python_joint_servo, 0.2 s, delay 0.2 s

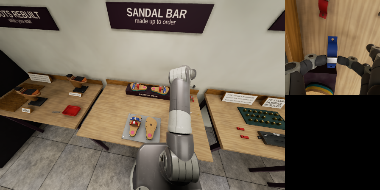R joints 4 62 -33 71 17 67 129, 687 -267 913, 0 0 -100, -99 17 0, 23, tips 0 -25 158, 30 96 175, 0 21 160, -30 99 175. Torso joints 835. Base. Camera 18 155 1701, 65 -1 -76, -1 -100 0
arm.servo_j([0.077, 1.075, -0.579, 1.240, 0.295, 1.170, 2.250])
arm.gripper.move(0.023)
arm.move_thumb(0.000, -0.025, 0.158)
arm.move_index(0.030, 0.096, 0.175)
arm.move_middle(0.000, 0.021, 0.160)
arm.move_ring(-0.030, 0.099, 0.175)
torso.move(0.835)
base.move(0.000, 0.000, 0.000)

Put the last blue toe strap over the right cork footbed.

arm.servo_j([0.015, 0.827, -0.483, 1.547, 0.184, 1.034, 1.821])
arm.gripper.move(0.008)
arm.move_thumb(0.000, -0.022, 0.156)
arm.move_index(0.030, 0.095, 0.175)
arm.move_middle(0.000, 0.015, 0.158)
